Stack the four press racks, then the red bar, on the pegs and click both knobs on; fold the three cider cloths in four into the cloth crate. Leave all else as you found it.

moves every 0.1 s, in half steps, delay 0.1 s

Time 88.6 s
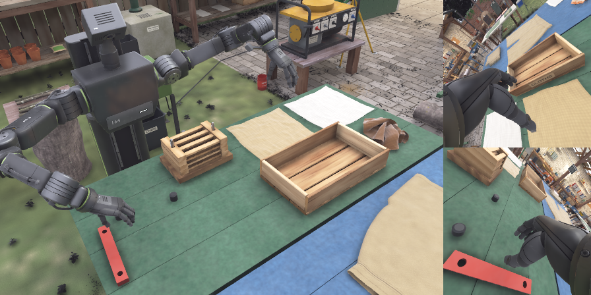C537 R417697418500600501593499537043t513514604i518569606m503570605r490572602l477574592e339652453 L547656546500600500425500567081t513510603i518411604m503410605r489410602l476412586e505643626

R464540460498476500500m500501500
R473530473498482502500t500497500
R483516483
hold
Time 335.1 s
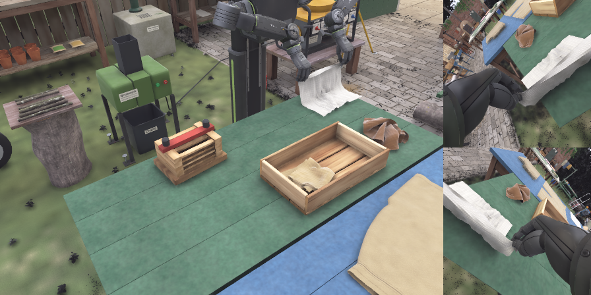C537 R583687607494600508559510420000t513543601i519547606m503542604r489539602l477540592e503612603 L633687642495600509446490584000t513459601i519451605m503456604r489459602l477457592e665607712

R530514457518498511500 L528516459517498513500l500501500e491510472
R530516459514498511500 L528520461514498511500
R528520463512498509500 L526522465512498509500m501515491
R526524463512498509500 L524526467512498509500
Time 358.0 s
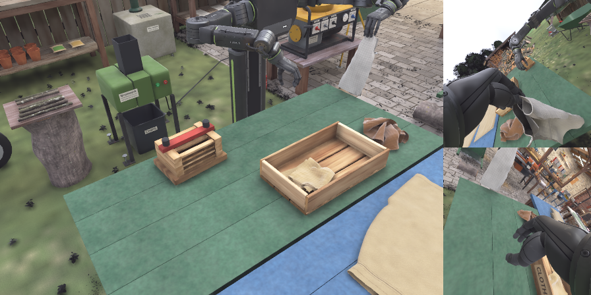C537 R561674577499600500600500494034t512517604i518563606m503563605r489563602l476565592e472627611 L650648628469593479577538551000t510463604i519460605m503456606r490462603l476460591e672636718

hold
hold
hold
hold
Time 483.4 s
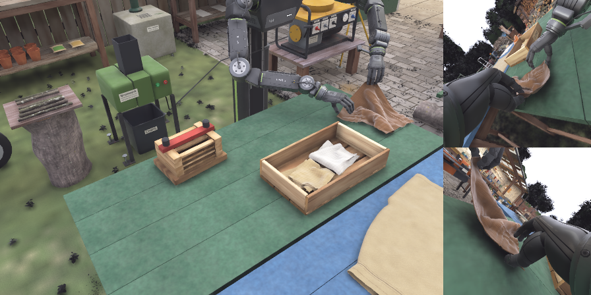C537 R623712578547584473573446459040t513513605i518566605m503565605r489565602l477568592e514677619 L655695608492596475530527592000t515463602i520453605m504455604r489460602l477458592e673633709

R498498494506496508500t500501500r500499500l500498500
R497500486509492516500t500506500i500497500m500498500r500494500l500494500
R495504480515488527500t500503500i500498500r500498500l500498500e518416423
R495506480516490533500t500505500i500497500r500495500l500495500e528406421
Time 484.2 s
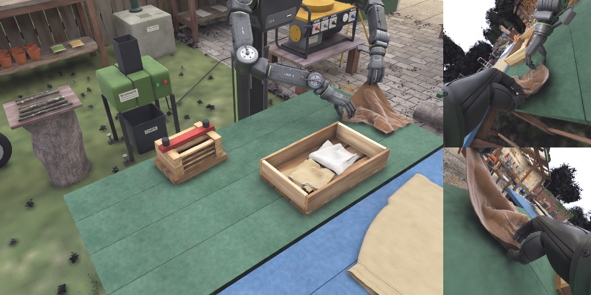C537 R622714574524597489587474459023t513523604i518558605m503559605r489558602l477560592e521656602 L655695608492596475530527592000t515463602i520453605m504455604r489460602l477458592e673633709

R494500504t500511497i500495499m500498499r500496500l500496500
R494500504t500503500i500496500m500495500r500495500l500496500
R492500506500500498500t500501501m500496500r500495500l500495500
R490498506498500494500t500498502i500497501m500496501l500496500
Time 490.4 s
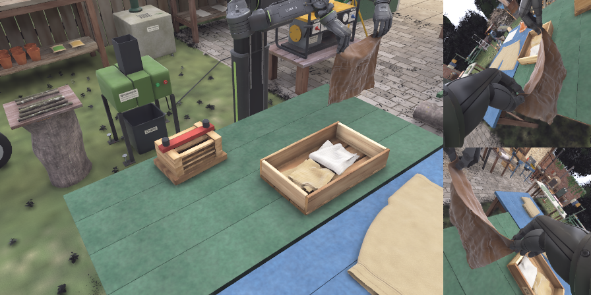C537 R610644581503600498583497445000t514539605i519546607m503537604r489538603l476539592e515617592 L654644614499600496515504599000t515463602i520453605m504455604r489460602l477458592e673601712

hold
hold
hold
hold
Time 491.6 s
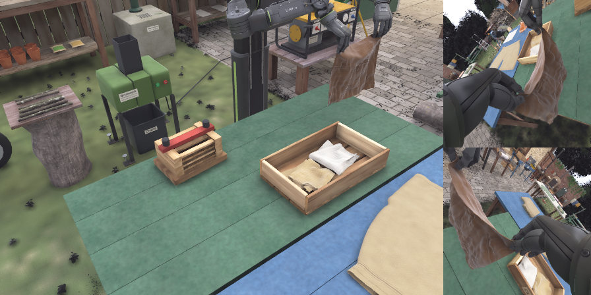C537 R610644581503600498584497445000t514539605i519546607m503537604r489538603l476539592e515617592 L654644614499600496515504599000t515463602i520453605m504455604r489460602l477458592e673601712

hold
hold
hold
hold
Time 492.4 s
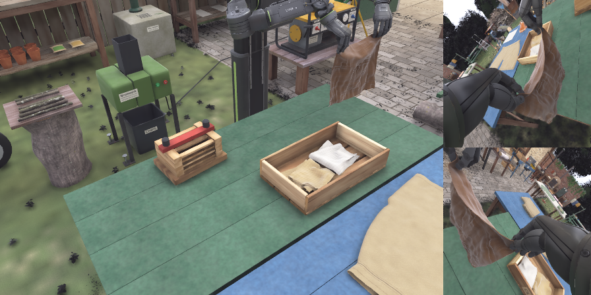C537 R610644581503600498584497445000t514539605i519546607m503537604r489538603l476539592e515617592 L654644614499600496515504599000t515463602i520453605m504455604r489460602l477458592e673601712

hold
hold
R494498504 L496498506500496500500
R490500508500502500500e496494500 L494498510500492500500
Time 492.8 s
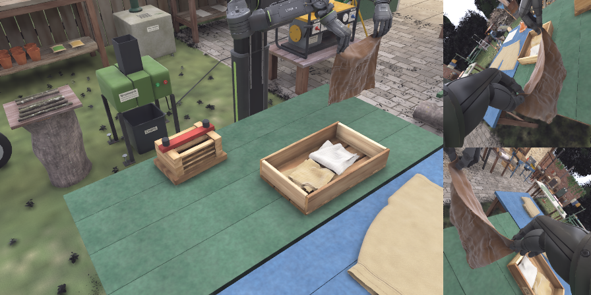C537 R610644581503600498584497445000t514539605i519546607m503537604r489538603l476539592e515617592 L654644614499600496514504599000t515463602i520453605m504455604r489460602l477458592e673601712

R485500511500504500500e486484501 L489498516500488500500
R481500515500506500500e484482501 L487500519500486500500e500488510
R479500517500506500500e484488501 L485502521500486500500
R477498515500506500500e484488501 L485498521500486500500
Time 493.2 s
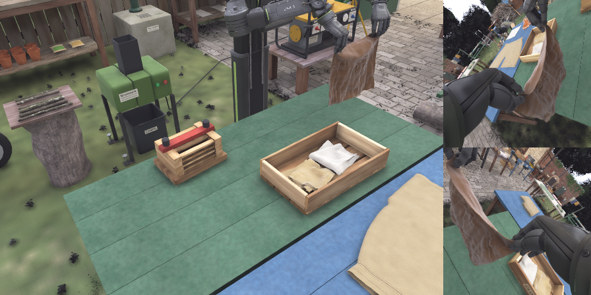C537 R607644583503600498582497443000t514539605i518546607m503537604r489538603l476539592e512614592 L652644617500600496507504600000t515463602i520453605m504455604r489460602l477458592e673599715

R479500515500506500500e484482503 L487502521500486500500
R481500513500506500500e484480503 L489500518500486500500
R486500509e490486502 L491500514500490500500
R490498508e494486502 L491498512502492500500
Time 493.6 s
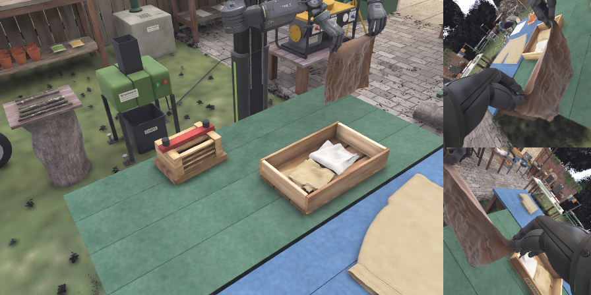C537 R604644585503600498580496440000t514539605i518546607m503537604r489538603l476539592e509611593 L650644620500600496499504600000t515463602i520453605m504455605r489460602l477458592e673598717

R494500506500502500500
hold
hold
hold
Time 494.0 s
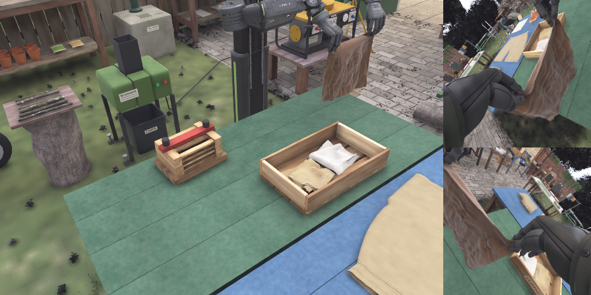C537 R604645586503600498579496439000t514539605i518546607m503537604r489538603l476539592e508610593 L650644621500600497497503600000t515463602i520453605m504455605r489460602l477458592e673597717

hold
R498498502
hold
hold
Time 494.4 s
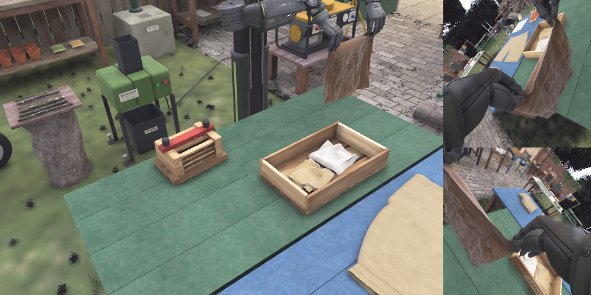C537 R604645586503600498580496439000t514539605i518546607m503537604r489538603l476539592e508610593 L650644621500600497497503600000t515463602i520453605m504455605r489460602l477458592e673597717

hold
hold
hold
hold
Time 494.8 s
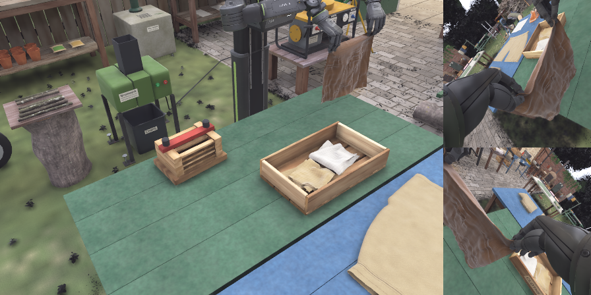C537 R604645586503600498580496439000t514539605i518546607m503537604r489538603l476539592e508610593 L650644620500600497497503600000t515463602i520453605m504455605r489460602l477458592e673597717

hold
hold
hold
hold
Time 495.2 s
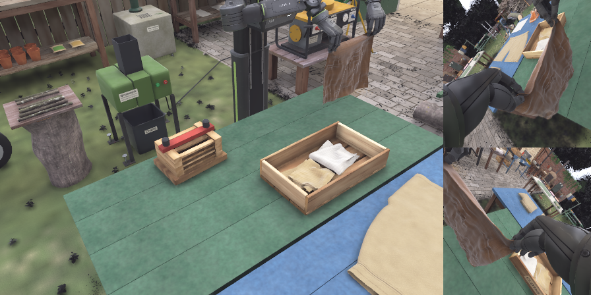C537 R604645586503600498580496439000t514539605i518546607m503537604r489538603l476539592e508610593 L650644621500600497497503600000t515463602i520453605m504455605r489460602l477458592e673597717

hold
hold
hold
hold
hold
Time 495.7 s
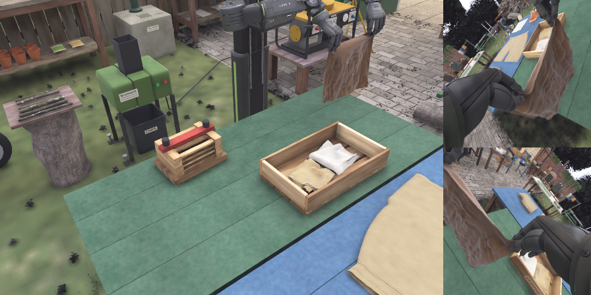C537 R604645586503600498580496439000t514539605i518546607m503537604r489538603l476539592e508610593 L650644621500600497497503600000t515463602i520453605m504455605r489460602l477458592e673597717

hold
R492498510 L494500510
R485500517500502500500 L485500517500502500500
R475500529e484490503 L477500529500504500500
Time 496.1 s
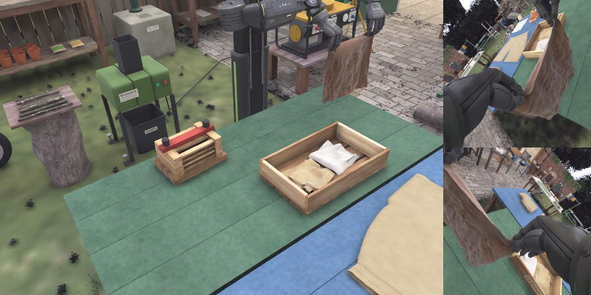C537 R603645587503600498579496439000t514539605i518546607m503537604r489538603l476539592e507610593 L649645621500600497497503600000t515463602i520453605m504455605r489460602l477458592e673597718

R468500537502504502500e478480505 L468500537502506500500
R464500542502504502500e478466509 L466500540
R462502542502504502500e476472509 L464500542502506500500
R464500542502504502500e478474509 L466500540502504500500
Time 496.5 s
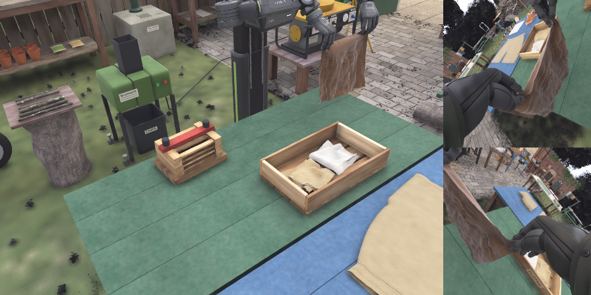C537 R597645593502600498578497437000t514539605i519546607m503537604r489538603l476539592e503606594 L643645628500600497500503600000t515463602i520453605m504455605r489460602l477458592e674597722

R464500542502504502500e478476509 L466502540502506500500
R464502542502504502500e478476509 L464502540502506500500
R464502542502504502500e479472511 L464502540504506500500
R466500538502504502500e481472511 L468500539
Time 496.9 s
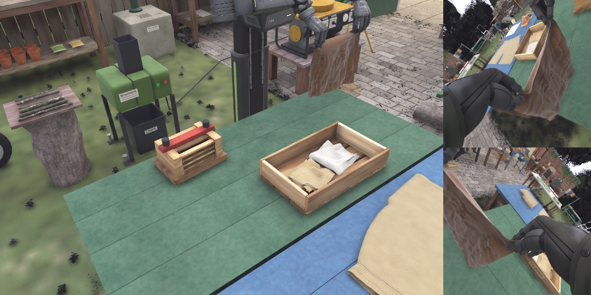C537 R591645600501600499576498436000t514539605i518546607m503537604r489538603l476539592e498602596 L638645634500600498503502600000t515463602i520453605m504455605r489460602l477458592e674597725

R470500535e484480509 L472500533502504500500
R477500527502502502500e490484508 L479500527
R483500521e494488506 L483500519502502500500
R489498512500502502500e498488504 L489500512502502500500
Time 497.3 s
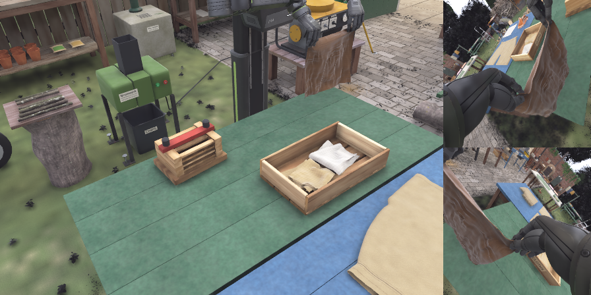C537 R587646605500600500576500434000t514539605i518546607m503537604r489538603l476539592e496598597 L634645639500600499505501600000t515463602i520453605m504455605r489460602l477458592e674597727

hold
hold
R498500502
hold
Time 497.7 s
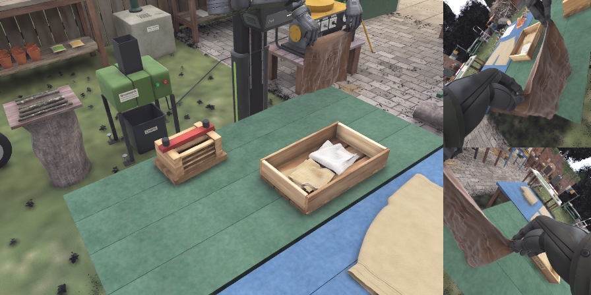C537 R586645606500600500575500434000t514539605i518546607m503537604r489538603l476539592e496597598 L633645640500600500506500600000t515463602i520453605m504455605r489460602l477458592e674596727

hold
hold
hold
R500504498 L502504500
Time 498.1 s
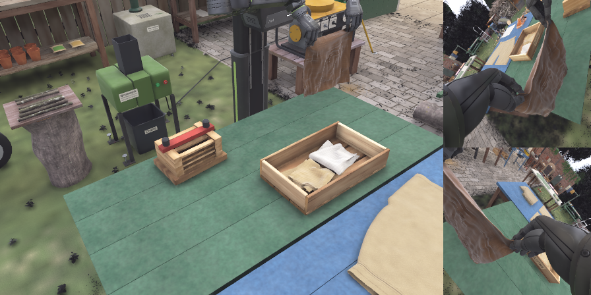C537 R586646606500600500575500434000t514539605i518546607m503537604r489538603l476539592e496597598 L633645640500600500506500600000t515463602i520453605m504455605r489460602l477458592e674596727

R504510494502500502500 L504510496502500500500
R509516488 L506516490504500500500
R511522484504500504500 L511522484506500500500
R513524481504500504500 L513526481506500498500
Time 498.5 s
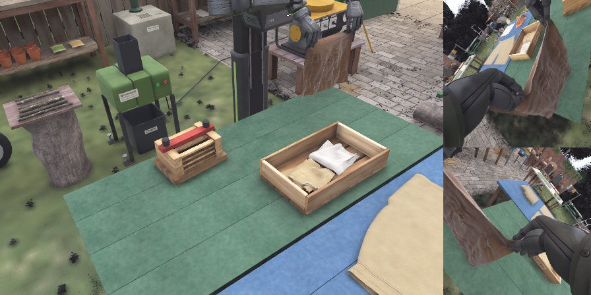C537 R587648604498600501575502434000t514539605i519546607m503537604r489538603l476539592e497598597 L634648638500600502506498600000t515463602i520453605m504455605r489460602l477458592e674597725

R513526479504500504500 L515526479506500498500
R515526477504500504500 L515526477506500498500m500507497
R515526477504500504500 L517524475e495502470
R519526473504500504500 L517526473506500500500
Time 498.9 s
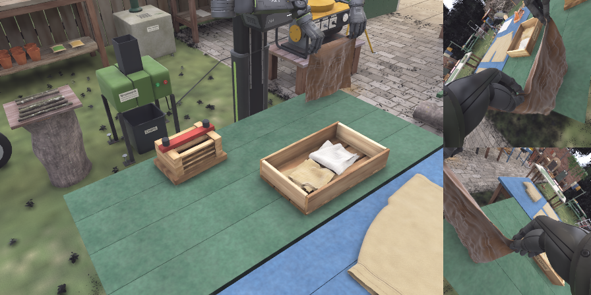C537 R590653600495600504575506434000t514539605i519546607m503537604r489538603l476539592e500600596 L637653634500600506506494600000t514463602i520453605m504455605r489460602l477458592e674598721

R519526471504500504500 L519524471i496514494
R522526467504500504500 L522526469506500498500
R522526467 L522526467
R522528467502500504500 L524528467504500498500i500515494
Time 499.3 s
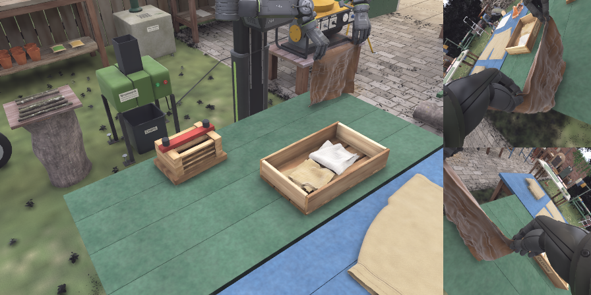C537 R594658594493600507575510435000t514539605i519546607m503537604r489538603l476539592e505602595 L641657628500600509506491599000t512463602i516452605m503455605r489460602l477458592e673600715

R522530465 L524530467504500500500
R524532465 L524532465
R524532463500500502500e530508495 L524534465
R524534463 L524534463502500498500
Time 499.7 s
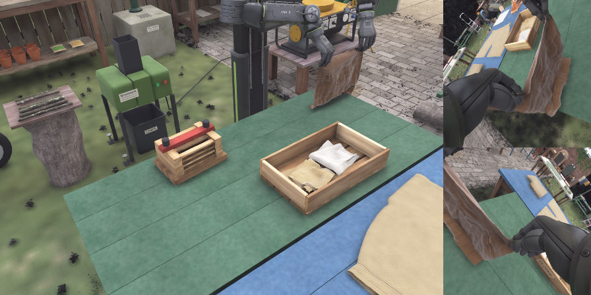C537 R598663588491599508575512435000t514539605i519546607m503537604r489538603l476539592e509605593 L645663622500599511506489599000t514463602i519453605m503455605r489460602l477458592e673603709

R526534463502500502500 L526536463
R526534463 L526536463
R526536463 L526536463502498500500e488520459
R526534463 L526534463
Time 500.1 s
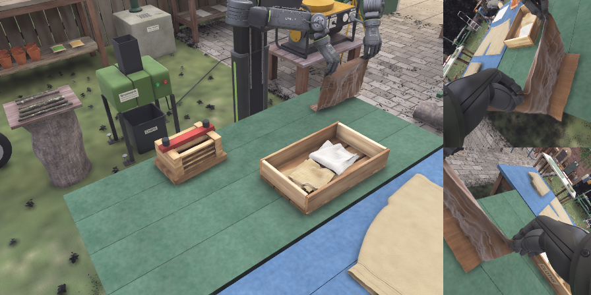C537 R603670581490599509575514435000t514539605i519546607m503537604r489538603l476539592e515607593 L650670615500599513506487599000t514463602i519453605m503455605r489460602l477458592e671607703

R524534463 L526534463
R524532463 L526534465498500498500
R524534463 L526532465
R526532463498502498500 L526532465496500498500
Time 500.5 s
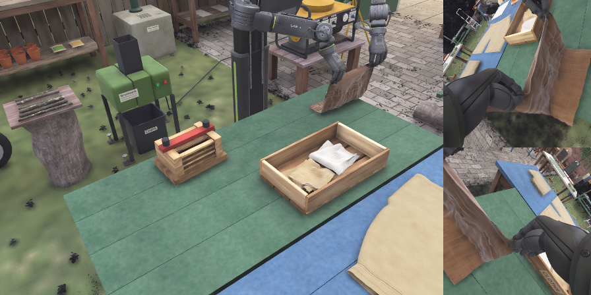C537 R607676574490599509575514435000t514539605i519546607m503537604r489538603l476539592e520611592 L654676608500599513506487599000t514463602i519453605m503455605r489460602l477458592e669611697

R526532463 L526532463496500500500
R526532463496500498500 L526532463496500500500
R524530463496500498500 L526532465
R522528467 L524528467496500500500
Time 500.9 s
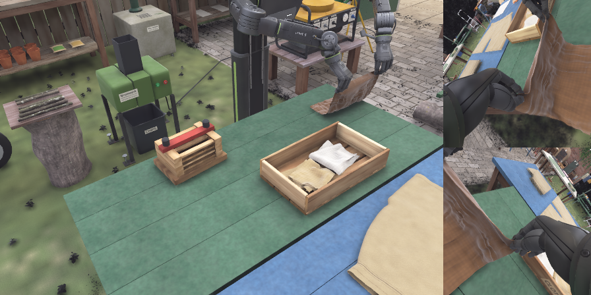C537 R612682568491599508575512435000t514539605i519546607m503537604r489538603l476539592e526615593 L659682601500599512506488599000t514463602i519453605m503455605r489460602l477458592e667617692

R519524471498500498500 L521524473
R515520479498500498500 L517518479
R511512484 L511514486498500498500
R504506490 L506506492
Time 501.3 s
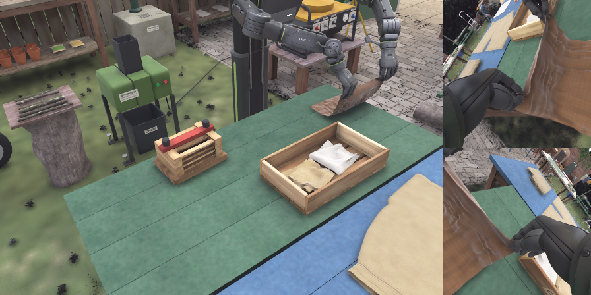C537 R615686563491599507575511435000t514539605i519546607m503537604r489538603l476539592e530619593 L662685597500599511506489599000t514463602i519453605m503455605r489460602l477458592e664621688

hold
hold
hold
hold
R493500512496502496500e492492498 L493500512496500500500
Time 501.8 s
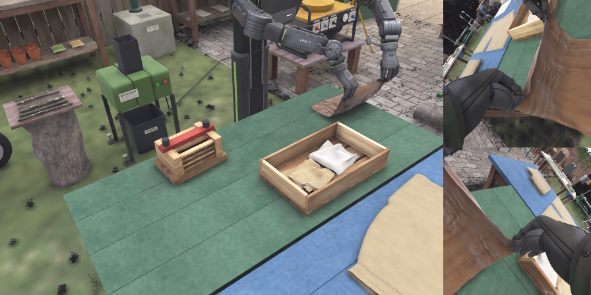C537 R616686562492599507575511435000t514539605i519546607m503537604r489538603l476539592e531619593 L663686596501599510506490599000t514463602i519453605m503455605r489460602l477458592e664622687

R487500521492502494500 L487500521490502500500e517494525
R476500535488502489500 L478500535484506501500e528490543
R470502545487504485500 L474500545482508501500
R468504549487504483500 L470504549480508503500
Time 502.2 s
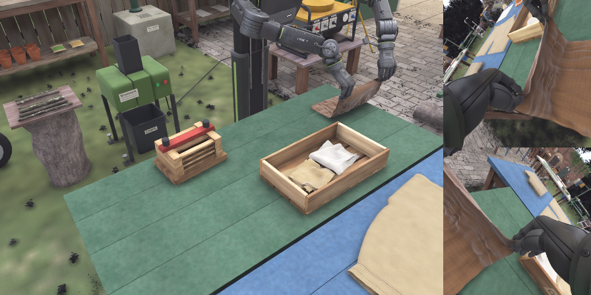C537 R613686567497600501574503433000t514539605i519546607m503537604r489538603l476539592e525618592 L660686600501600503508497600000t514463602i519453605m503455605r489460602l477458592e668620694

R468506549487504483500 L468504549478508503500
R470510549489502485500e458512498 L468508549480506503500e520506537
R470510547489502487500e476506501 L468510549484504503500e520506549
R470514547490500490500e468516500 L470514549486502503500e511506527
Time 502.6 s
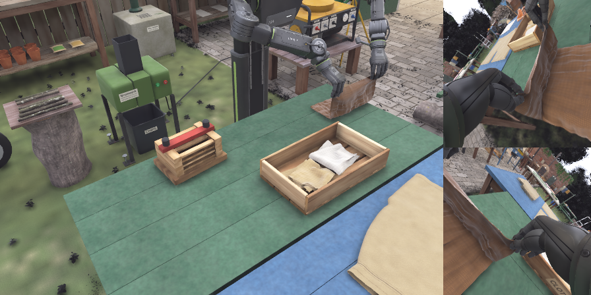C537 R608688574507600494573491432000t514539605i518546607m503537604r489538603l476539592e516619592 L655688608499600491512509599000t514463602i519453605m503455605r489460602l477458592e672620704

R470518545492500492500 L470518547488502501500e514524543
R470522543494500492500 L470522545490502502500e512532543
R470524541494500494500 L470526543490500502500e510546545
R474524537494500494500 L472524539490500502500e506538536
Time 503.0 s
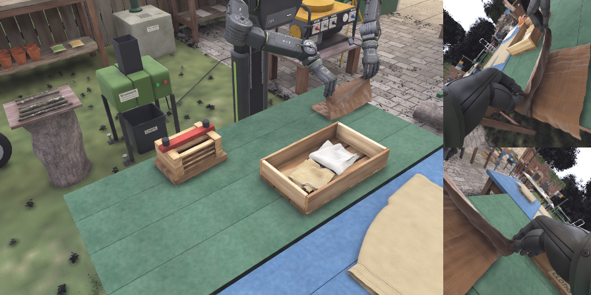C537 R603691582512599489572484432000t514539605i518546607m503537604r489538603l476539592e511624592 L650691615498599484512516598000t514463602i519453605m503455605r489460602l477458592e675624712

R476522533494500494500 L476522533492500502500e504536534
R483518525494500494500 L483518527494500502500e501530522
R487514519 L487514519496500502500
R491508512 L491510512
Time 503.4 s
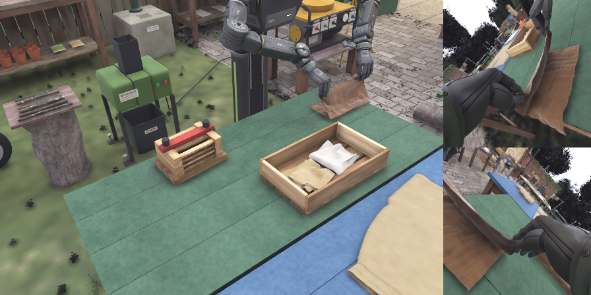C537 R600695586515598486571479433000t514539605i518546607m503537604r489538603l476539592e508628593 L647695620498598480512520597000t514463602i519453606m503455605r489460602l477458592e675630717

hold
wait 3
L500498502
L500498502498500500500
R500500500
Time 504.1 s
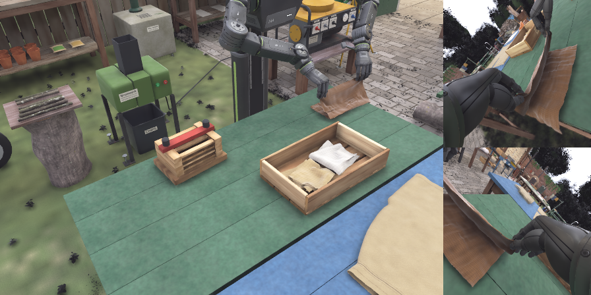C537 R599696587515598486571479433000t514539605i518546607m503537604r489538603l476539592e507628593 L646695620497598480512521597000t514463602i519453606m503455605r489460602l477458592e675631718

hold
hold
hold
R496504506498500498500 L498504506498502500500
R493508512496502496500 L496512508496504500500
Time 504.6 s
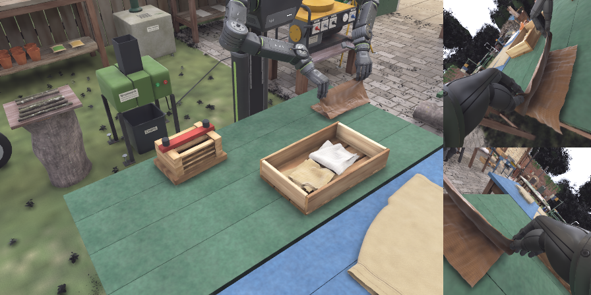C537 R600696586515598486571479433000t514539605i518546607m503537604r489538603l476539592e507629593 L646695620497598479512521597000t514463602i519453606m503455605r489460602l477458592e675631718

R489516518494504496500 L493520512492504502500
R487522523494504494500 L493526514488506501500
R487526523494504494500 L493528516486506501500
R487528523494504494500 L495528516486506501500
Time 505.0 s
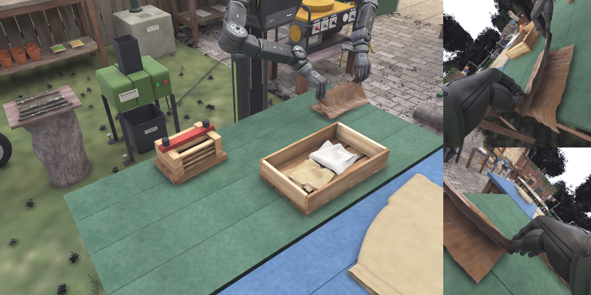C537 R598699589517597483569475432000t514539605i518546607m503537604r489538603l476539592e506633594 L645699622496596474515526595000t514463602i519453606m503455605r489460602l477458592e675636721

R487528523492504494500 L495526514486506503500
R487526521492506494500 L495526514488506503500
R489526519494506494500 L493526514490506502500
R489526518494504494500e504524506 L493526512492506502500
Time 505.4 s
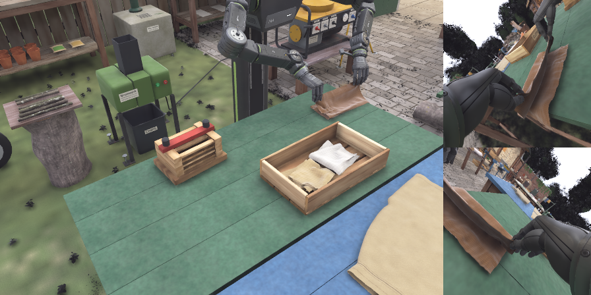C537 R596704593520595478566470431000t514539605i518546607m503537604r489538603l476539592e506638595 L645704624493594467518534592000t514463602i519453606m503455605r489460602l477458592e674642725

R489524518e506516504 L496526510494506502500
R491524516496502496500 L496524510494506502500
R491524516496504496500 L496524508494506500500
R491524514494504496500 L496524510494506500500
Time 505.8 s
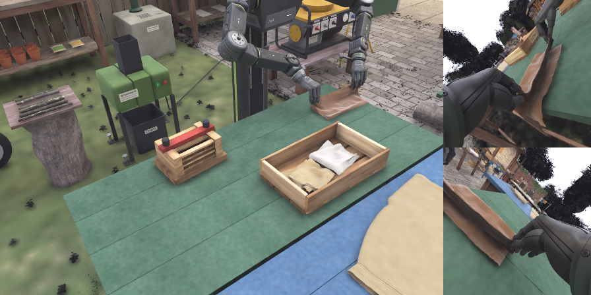C537 R595708595523594475564467431000t514539605i518546607m503537604r489538603l476539592e506641596 L644708625491593463521538590000t514463602i519453606m503455605r489460602l477458592e672646727

R491520512496502496500 L498520508
R494518510496502496500 L498516506496504502500
R496514508 L498512504
R496510506498502498500 L498508502496502500500
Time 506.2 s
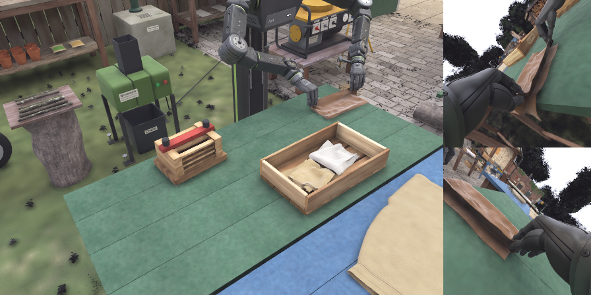C537 R594712597524593473562464431000t514539605i518546607m503537604r489538603l476539592e507645597 L644712626490592461523540589000t514463602i519453606m503455605r489460602l477458592e672648728

L498504502498502500500
R498502502
hold
hold
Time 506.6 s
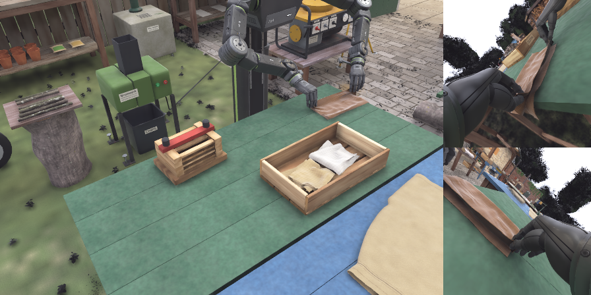C537 R593713597525593472562463431000t514539605i518546607m503537604r489538603l476539592e507646598 L643713626489591460524541588000t514463602i519453606m503455605r489460602l477458592e671648728

hold
Rt502525487i498482492m501496497r500501500l500501500 Lt502483492i497514494m500506497
Rt500512494i499490496m501502499r500506500l500505500 Lt500493497i498507497m500501499r500496500l499496500
Rt499495499i500501499m500510501r499510500l499510501 Lt499504501i499500499m500497500r500491500l501494500
Rt499489500i500504499m501512502r500510500l500510500 Lt500509502i501498500m500495500l500492500
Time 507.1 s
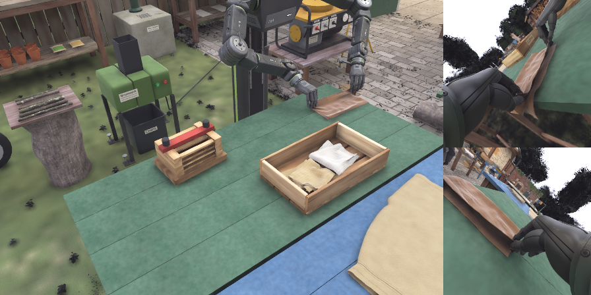C537 R593713597525593472562463431000t514539604i519547607m503540604r489543602l476544592e507646598 L643713626489591461524541588000t513463602i517452605m503454605r489456602l477455592e671648728

Rt498488500i499504498m501513501r501508500 Lt500510503i500498500m500496500r500493500l500494500
Rt498489500m501509501r501504500l500505499 Ll500495500
Rt500496500i500501500m500503500l501503500 Lt500503501
Rt500500501m500499500 Lt499500500
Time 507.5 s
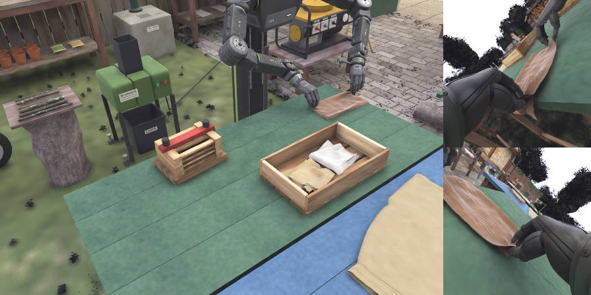C537 R593713597525593472562463431012t512527604i518551605m504552605r490550602l476552592e507646598 L643713626489591461524541588010t513472605i518450605m503450605r489450602l477448592e671648728

R498498502t500498501i500504501m500502500r500505500l501505500 Lt500503500i500495500m500496500r501496500l500495500
Rt500497500i500504500l500504500 L500498502
R498496504t500495500i500506500m500505500r500506500l500505500 L500496504t500504500m500496500r500496500
R498494504t500494500i500506500m500506500r500506500l500506500 Lt500506500i500494500m500494500r500494500l500494500
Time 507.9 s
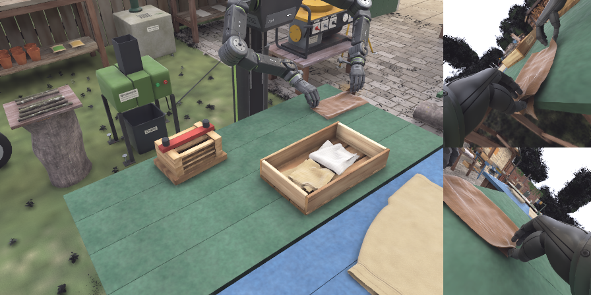C537 R593713597525593472562463431017t512524605i518554605m504554605r490555602l477556592e507646598 L644713626489591461524541588016t512475605i518446605m503446605r490446602l477444592e671648728

R496494504t500497500i500503500m500503500r500503500l500503500 L500494504t500504500i500497500m500496500r500496500l500497500
R496494504t500493500i500506500m500507500r500506500l500507500 L500494504t500507500i500493500m500493500r500493500l500493500
Rm500505500 Lr500495500
R498494504 L498496504
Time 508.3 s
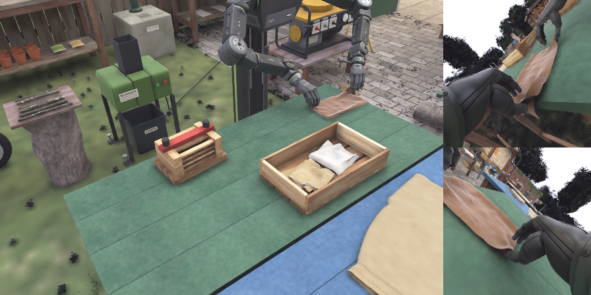C537 R593712598525593472562463431030t512518605i518561605m504561605r490561602l477563592e506645598 L644712627489591461524541588030t512481605i518439605m503439605r490439602l477437592e672648728

L498496504
hold
hold
hold
R492498508 L500496508t500501500m500499500r500499500
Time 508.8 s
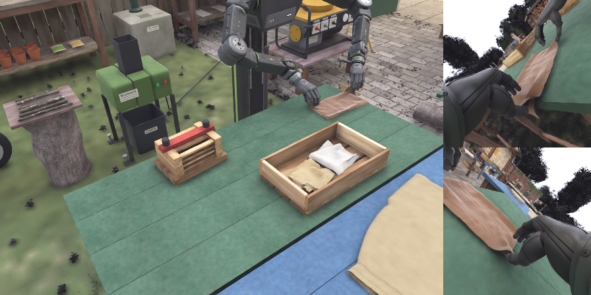C537 R593711598525593472562463431034t512516605i518562605m504562605r490563602l477565592e506645598 L644712627489591461524541588033t512483605i518438605m503438605r490437602l477436592e672648729

R487494513 L499494514t500502500i500499500l500499500
R481490519 L499492520
R481486521500498500500 L501490522i500498500m500499500r500499500l500498500
R485484517502494502500 L503490522i500499500
